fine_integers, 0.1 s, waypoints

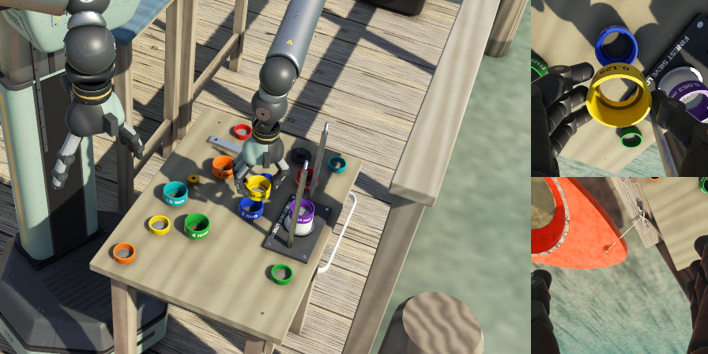R 496 -244 433, 0 0 -100, 0 100 0, 126, tips 0 -75 145, 23 74 147, 0 74 147, -23 74 147. L 496 182 119, 1 0 -100, 58 81 1, 54, tips 0 36 145, 23 -31 146, 0 -35 147, -23 -31 146. Base. Camera 1297 -751 1334, -46 55 -70, 69 72 11
49626,-24387,43325,1,-31407,-8,12610,0,-7531,14509,2303,7364,14674,0,7364,14673,-2303,7364,14673,49557,18170,11899,9596,29795,104,5392,0,3621,14504,2303,-3125,14635,0,-3541,14659,-2303,-3150,14622,0,0,0

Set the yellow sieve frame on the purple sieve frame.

49632,-24446,43267,-4,-31413,0,12610,0,-7528,14510,2303,7360,14675,0,7360,14675,-2303,7360,14675,54196,23021,12491,9607,29867,125,3929,0,3477,14490,2303,-3142,14594,0,-3245,14665,-2303,-3162,14613,-9,-12,-2
